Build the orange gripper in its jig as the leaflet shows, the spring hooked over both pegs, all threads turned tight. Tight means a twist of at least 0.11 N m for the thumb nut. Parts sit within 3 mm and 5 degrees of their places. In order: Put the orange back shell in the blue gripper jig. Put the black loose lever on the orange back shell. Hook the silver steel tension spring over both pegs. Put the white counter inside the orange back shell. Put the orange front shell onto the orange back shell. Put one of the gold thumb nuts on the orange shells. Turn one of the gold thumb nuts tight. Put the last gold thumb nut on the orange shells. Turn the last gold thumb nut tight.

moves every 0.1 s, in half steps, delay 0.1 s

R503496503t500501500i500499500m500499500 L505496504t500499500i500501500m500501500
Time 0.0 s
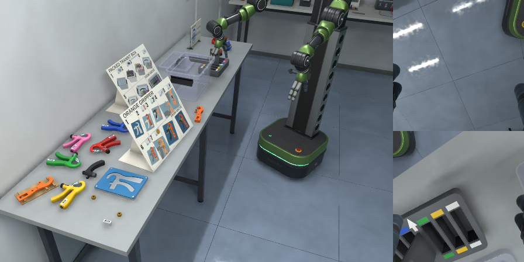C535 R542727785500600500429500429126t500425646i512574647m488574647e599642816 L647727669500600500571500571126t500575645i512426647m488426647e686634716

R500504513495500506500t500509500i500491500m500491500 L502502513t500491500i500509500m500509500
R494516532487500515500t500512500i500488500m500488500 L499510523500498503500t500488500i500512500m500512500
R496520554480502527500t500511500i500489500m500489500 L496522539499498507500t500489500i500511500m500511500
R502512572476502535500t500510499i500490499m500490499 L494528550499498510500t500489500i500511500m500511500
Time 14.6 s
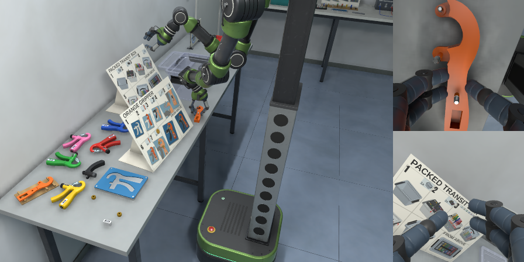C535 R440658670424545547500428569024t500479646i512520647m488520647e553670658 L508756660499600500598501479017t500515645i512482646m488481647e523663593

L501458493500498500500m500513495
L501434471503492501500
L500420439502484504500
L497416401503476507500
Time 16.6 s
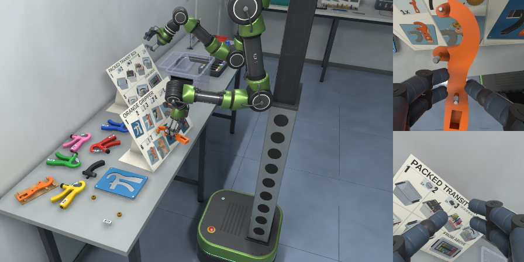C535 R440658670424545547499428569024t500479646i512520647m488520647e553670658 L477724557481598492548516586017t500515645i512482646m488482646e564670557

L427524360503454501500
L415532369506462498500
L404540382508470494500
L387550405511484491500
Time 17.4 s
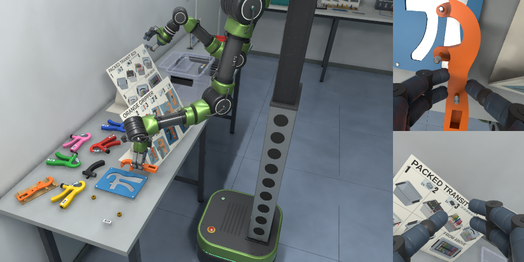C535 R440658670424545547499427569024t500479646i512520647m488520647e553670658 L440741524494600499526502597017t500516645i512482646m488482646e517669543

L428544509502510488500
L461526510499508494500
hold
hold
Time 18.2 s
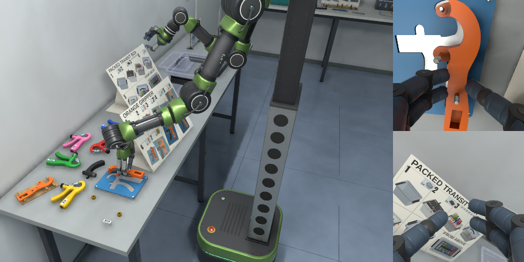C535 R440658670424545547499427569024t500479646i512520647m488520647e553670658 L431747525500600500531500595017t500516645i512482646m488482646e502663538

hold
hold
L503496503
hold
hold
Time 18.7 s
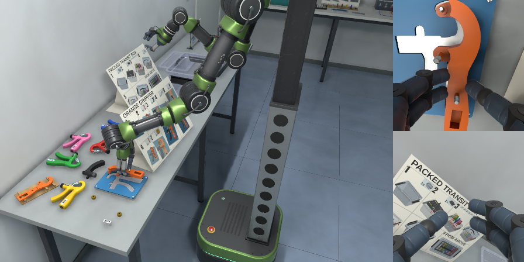C535 R440658670424545547499427569024t500479646i512520647m488520647e553670658 L430747526500600500531500595017t500516645i512482646m488482646e502663539

hold
L497506499498498501500
L493512499496496500500
L490518498
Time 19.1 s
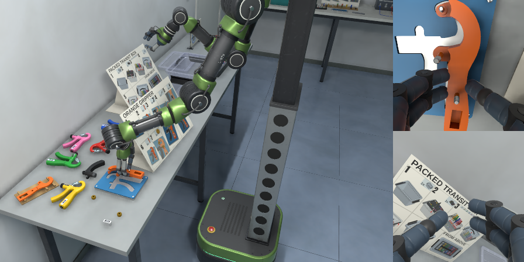C535 R440658670424545547499427569024t500479646i512520647m488520647e553670658 L430748525500600499530501596017t500516645i512482646m488482646e501663538

L492518497498496501500
L497518497
L500516500
L503514501
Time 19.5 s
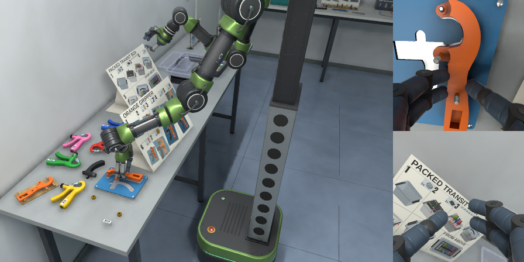C535 R440658670424545547499427569024t500479646i512520647m488520647e553670658 L428752525499600498528502596017t500516645i512482646m488482646e498661537

L503512503
L503506501498500501500
hold
hold
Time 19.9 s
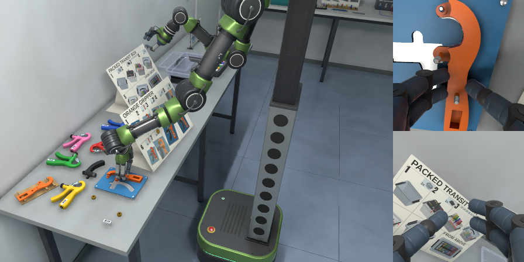C535 R440658670424545547499427569024t500479646i512520647m488520647e553670658 L428753525499600498528502596017t500516645i512482646m488482646e497660537

Lt500490496i500509497m500510496
Lt500496499i500503499m500504499
Lt500501500i500499500m500499500
Lt500502500i500498500m500498500
Lt500504500i500497500m500497500
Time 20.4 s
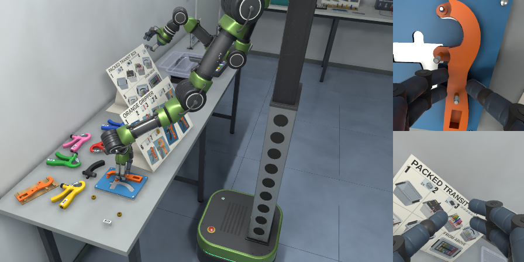C535 R440658670424545547499427569024t500479646i512520647m488520647e553670658 L428753525499600498528502596020t500517645i512480646m488480647e498660537

Lt500504500i500496500m500496500
Lt500508500i500495500m500495500
Lt500509500i500497500m500498500
Lt500509501i500499500
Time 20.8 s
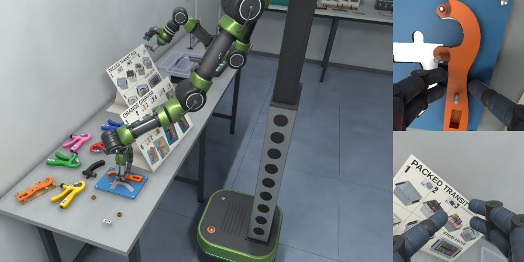C535 R440658670424545547499427569024t500479646i512520647m488520647e553670658 L428753525499600498528503596030t500523645i512476646m488476647e498660537

hold
Lt500504501
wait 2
L503494501t500501501
L503490501
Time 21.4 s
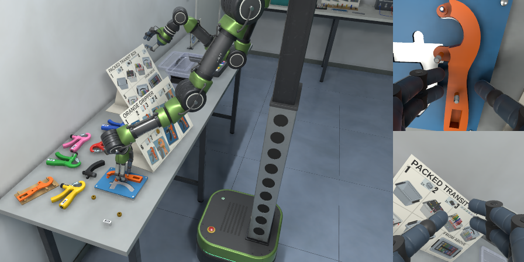C535 R440658670424545547499427569024t500479646i512520647m488520647e553670658 L428753525499600498528502596035t500528646i512476646m488476647e498661537

L503480501t500499500
L503470501t500497499
L503462501
L503460501
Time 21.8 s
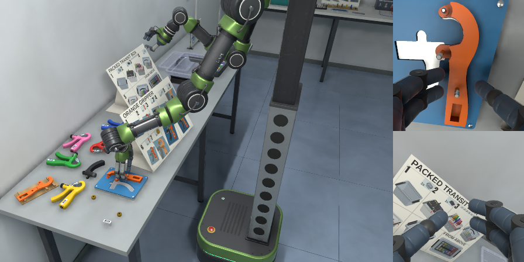C535 R440658670424545547499427569024t500479646i512520647m488520647e553670658 L428749525499600498528503596033t500526645i512476646m488476647e500662538

L503466501
L503474501
L501484502
hold
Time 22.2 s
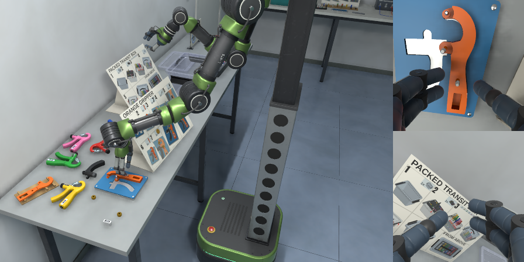C535 R440658670424545547499427569024t500479646i512520647m488520647e553670658 L428744525499600497528503596033t500526645i512476646m488476647e502663539

hold
hold
L500486489498512505500
L493476475496528511500
L484470452488548518500
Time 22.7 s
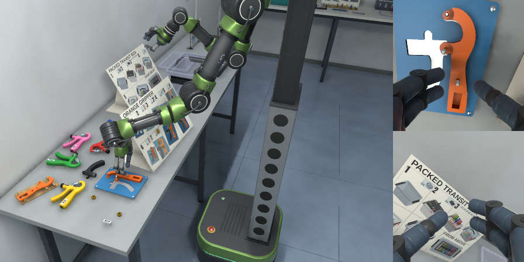C535 R440658670424545547499427569024t500479646i512520647m488520647e553670658 L428743524498600497531504595033t500526645i512476646m488476647e502663538

L477470440484558524500
L475476441482558523500
L481480450485548520500
L489488470490530511500
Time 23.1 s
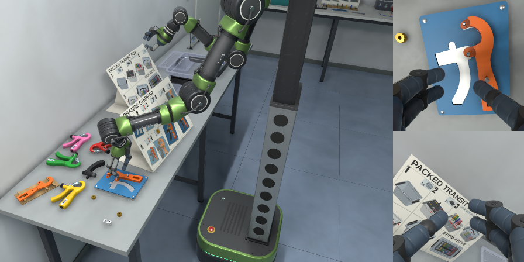C535 R440658670424545547499427569024t500479646i512520647m488520647e553670658 L424739514483598492559517579033t500526645i512476646m488476647e501662537

hold
hold
hold
hold
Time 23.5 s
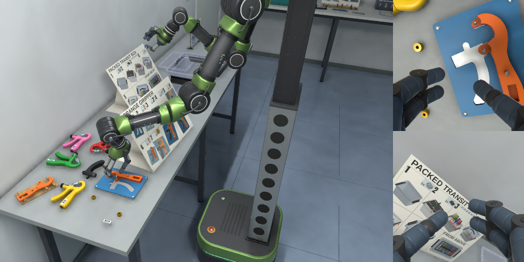C535 R440658670424545547499427569024t500479646i512520647m488520647e553670658 L422738511478597490565522572033t500526645i512476646m488476647e501662537

B506500500
B517501500
B529501499
B539502498
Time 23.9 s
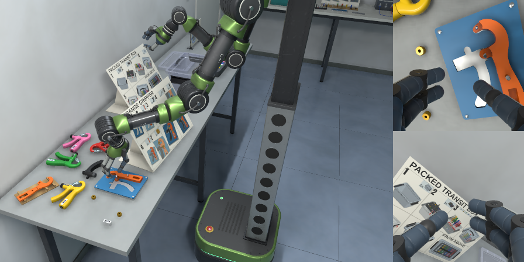C535 R436657671424545547500427569024t500479646i512520647m488520647e547670659 L417737512478597490565522572033t500526645i512476646m488476647e495662539

B546502498
B549503499
B548502499
B544502499
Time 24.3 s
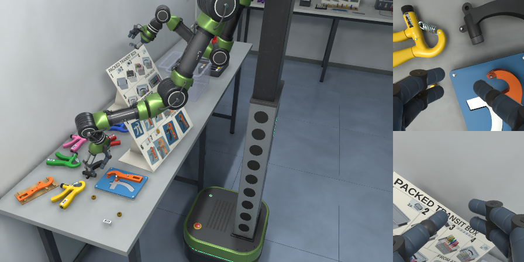C535 R413659678425546548500428569024t500479646i512520647m488520647e528670665 L395738519479597490566522572033t500526645i512476646m488476647e475662544

L511494500501500502500 B536501499
B526501499
B514501499
L506494499
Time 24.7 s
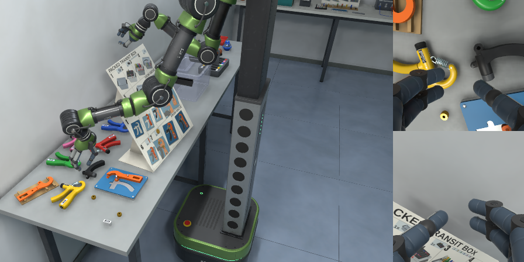C535 R403659682425546548500428569024t500479646i512520647m488520647e517670669 L384738523478597491566522572033t500526645i512476646m488476647e465663548

hold
hold
hold
hold
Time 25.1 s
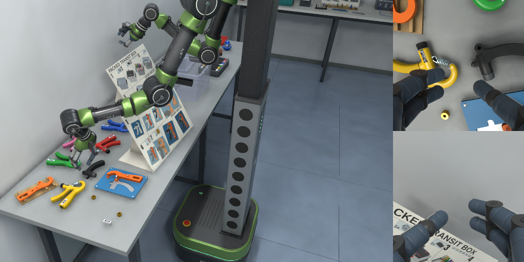C535 R405658681425545548500427569024t500479646i512520647m488520647e517670668 L386737523478597491566522572033t500526645i512476646m488476647e464662548

hold
hold
hold
hold
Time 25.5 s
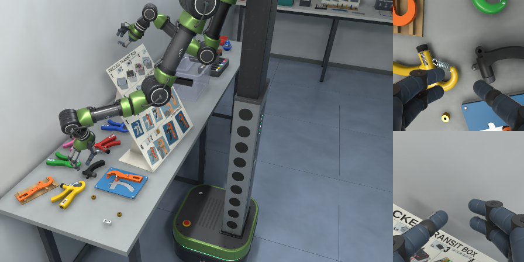C535 R403659682425545548500428569024t500479646i512520647m488520647e517670668 L384738523478597491566522572033t500526645i512476646m488476647e464662548

L504500514497524497500
L500504530493550494500
L497508543490572491500
L499508548492580491500
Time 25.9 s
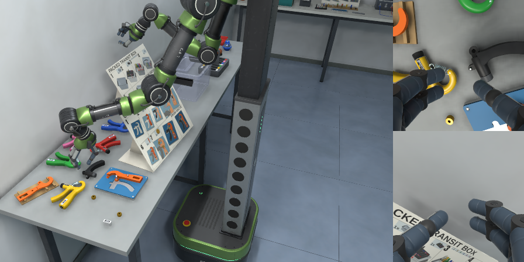C535 R404658681425545548500427569024t500479646i512520647m488520647e517670668 L385739527479597493582522554033t500526645i512476646m488476647e462661550

L499506548492584491500
L504506549491586489500
L507504551491586489500
L513502553493586488500
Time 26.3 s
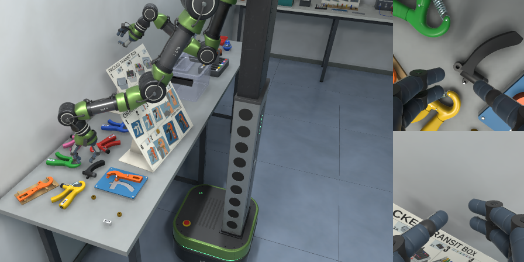C535 R404658682425545548500427569024t500479646i512520647m488520647e517670668 L384740535483598498598517504033t500526645i512476646m488476647e459661554

L520502557494584485500
L526506559494580481500
L529512555495566478500
L527518547497550477500
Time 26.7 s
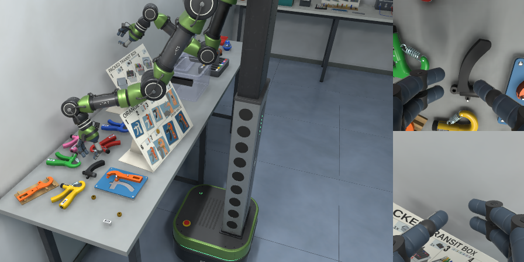C535 R404658682425545548500427569024t500479646i512520647m488520647e517670668 L388742545493600501590507457033t500526645i512476646m488476647e460662560

L519514529497528484500
hold
R503498501 L506500504
hold
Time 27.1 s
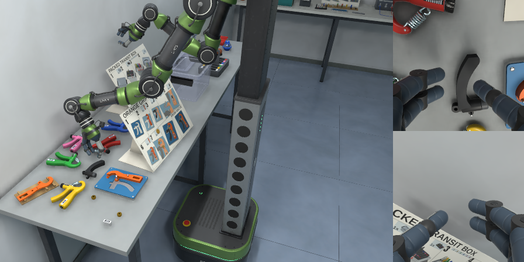C535 R404658682425545548500428569024t500479646i512520647m488520647e517670668 L390744549500600500584500446033t500526645i512476646m488476647e458661562

hold
L505502498501512502500t500497500i500502500m500502500
L506508493501522502500m500503499
L509512490500528500500m500502500
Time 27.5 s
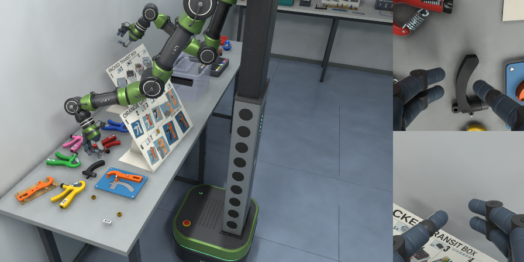C535 R404658682425545548500427569024t500479646i512520647m488520647e517670668 L391744548500600500581500441030t500524645i512477646m488477646e459661562

L507514490500528500500t500496499i500503499m500504499
L508514492500524500500t500491497i500507498m500507498
L508514494500522500500t500500501i500500501m500499500
L507512495500518500500t500503501i500498501
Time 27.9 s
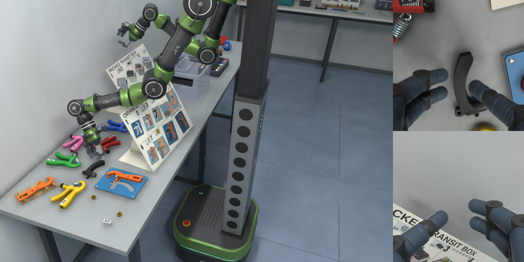C535 R404658682425545548500427569024t500479646i512520647m488520647e517670668 L392747547500600501571500430019t500518644i512482645m488482645e461662563

L505514496500514500500
L504516498m500498501
L504522498
L503524501
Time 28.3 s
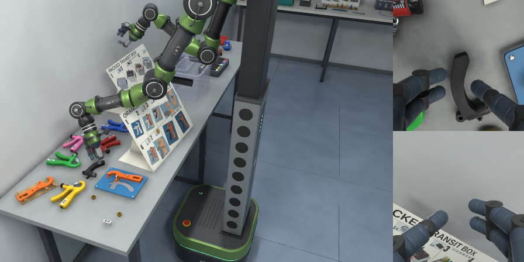C535 R404658682425545548500428569024t500479646i512520647m488520647e517670668 L392750546501600501567500425028t500523645i512478647m488478646e461662563

L503524501
L503520501
L503514501
hold
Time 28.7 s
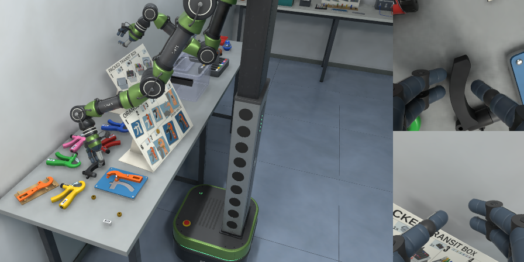C535 R404658682425545548500427569024t500479646i512520647m488520647e517670668 L392755546501600501567500425028t500523645i512478647m488478647e458661563

L503502501
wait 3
Lt500496500i500505500m500505500
hold
Lt500496500i500505500m500505500
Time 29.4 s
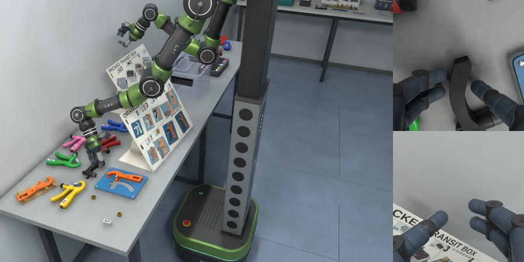C535 R404658682425545548500427569024t500479646i512520647m488520647e517670668 L392755546500600501567500425025t500522645i512480647m488480647e458661563

Lt500496500i500505500m500505500
Lt500496500i500505500m500505500
Lt500496500i500505500m500505500
Lt500501500i500501500m500501500
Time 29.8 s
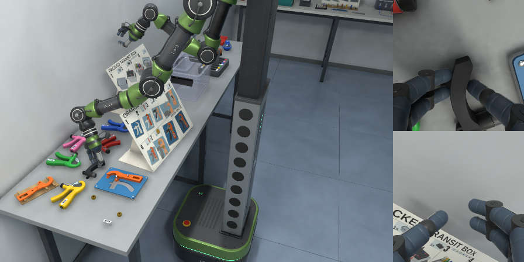C535 R404658682425545548500427569024t500479646i512520647m488520647e517670668 L392755546500600501567500425015t500517646i512485647m488485647e458661563

Lt500494498i500505498m500505498
Lt500488495i500509496m500509496
Lt500483493i500512495m500512495
L503488501t500485493
L503474501i500512495m500512495
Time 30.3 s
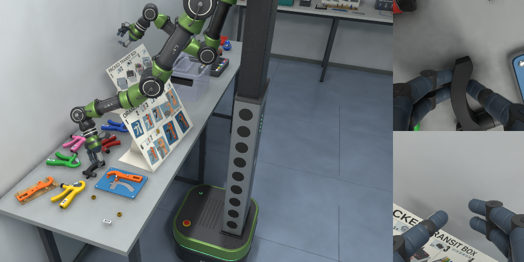C535 R404658682425545548500427569024t500479646i512520647m488520647e517670668 L392755546501600501567500425013t500516645i512486646m488486646e458661563

L507452495501508502500
L515430485500522500500
L534420468502542499500
L550424450504562500500
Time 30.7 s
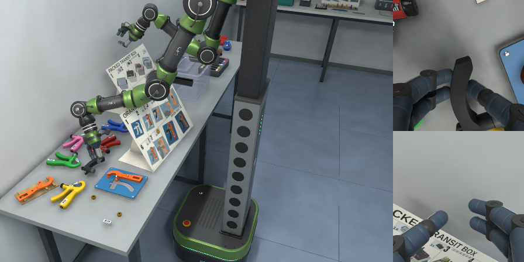C535 R404658682425545548500427569024t500479646i512520647m488520647e517670668 L394745544500600501558501418013t500516644i512486646m488486646e467665562

L568440435507576501500
L577456427508582503500
L583472426508586503500
L587486429506586504500
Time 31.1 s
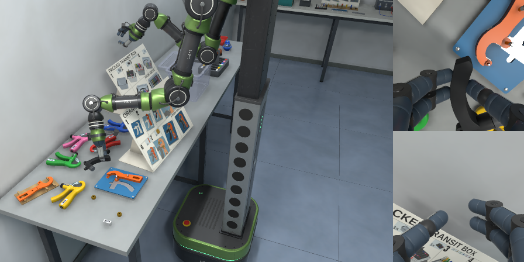C535 R404658682425545548500427569024t500479646i512520647m488520647e517670668 L406736532501600507514506401013t500516644i512486646m488486646e488671562

L592498431502586504500
L598508435496586506500
L600518439492584508500
L602530444490580507500
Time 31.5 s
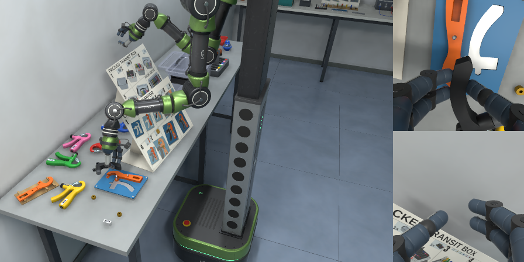C535 R404658682425545548500427569024t500479646i512520647m488520647e517670668 L423737520502600506462507408013t500516644i512486646m488486646e508673566

L590536452489568505500
L572536464491552504500
L544526476493532503500
L523516488
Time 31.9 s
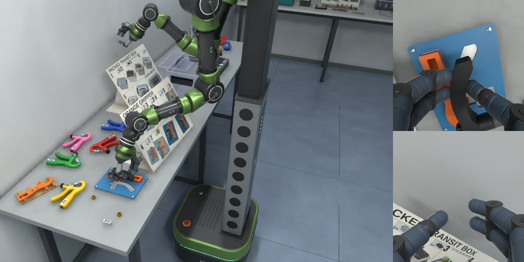C535 R404658682425545548500428569024t500479646i512520647m488520647e516670668 L436743513501600501433501426013t500516644i512486646m488486646e517671574

hold
hold
hold
hold
hold
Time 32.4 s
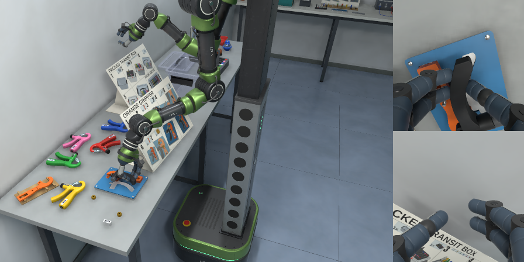C535 R404658682425545548500428569024t500479646i512520647m488520647e516670668 L437744513500600500431500427013t500516644i512486646m488486646e518671574

L497500497502500499500
L491502495503500497500
L488506492505500496500
L490508493505500496500
L494508496
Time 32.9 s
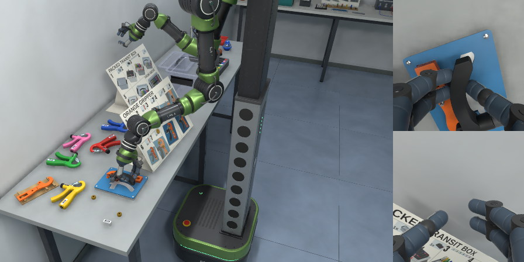C535 R404658682425545548500428569024t500479646i512520647m488520647e516670668 L435745512502600502431503427013t500516644i512486646m488486646e515672572

L499510498
L502510499
L502512499
L503520501
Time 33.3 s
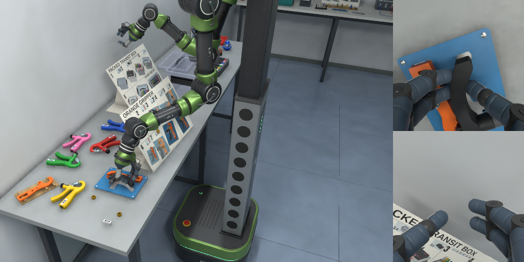C535 R404658682425545548500427569024t500479646i512520647m488520647e516670668 L434747511503600503431504427013t500516644i512486646m488486646e513672571

L503528501
L503528501
L503522501
hold
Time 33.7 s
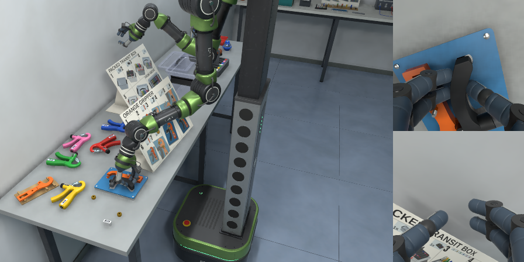C535 R404658682425545548500428569024t500479646i512520647m488520647e516670668 L434752511503600503431504427013t500516644i512486646m488486646e513672571

L504504500
Lt500487495m500513495
hold
hold
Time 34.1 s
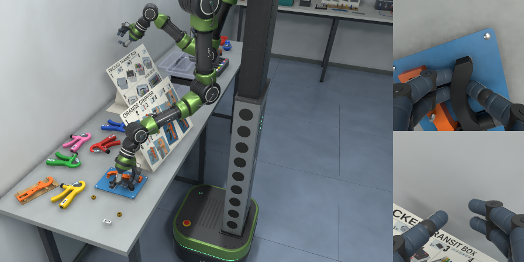C535 R404658682425545548500428569024t500479646i512520647m488520647e517670668 L434752511503600503431504427014t500517644i512486646m488486646e512672571

Lt500493498i500506498m500506498
Lt500500499i500501500m500501500
Lt500502500i500499500m500499500
Lt500502500i500498500m500498500
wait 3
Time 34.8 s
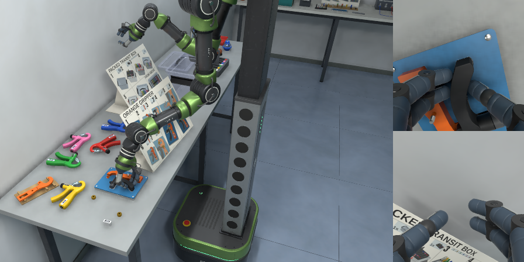C535 R404658682425545548500427569024t500479646i512520647m488520647e516670668 L435753511503600503431504427018t500519644i512484646m488484646e512672571

hold
L503494501
L503492501
L503484501
L503476501
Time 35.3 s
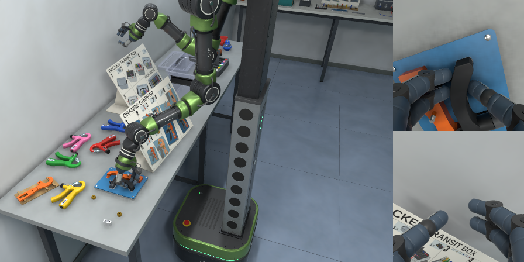C535 R404658682425545548500428569024t500479646i512520647m488520647e516670668 L435752511503600503431504427018t500519644i512484646m488484646e513672571

L503468501
L501462502
L501464502i500498500m500498500
L500468500t500500501
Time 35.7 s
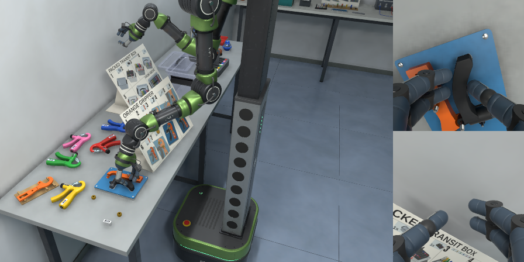C535 R404658682425545548500427569024t500479646i512520647m488520647e516670668 L435747511503600503431504427018t500519644i512484646m488484646e514672572

L502478499t500501501i500497500m500498500
hold
Lm500499500
hold
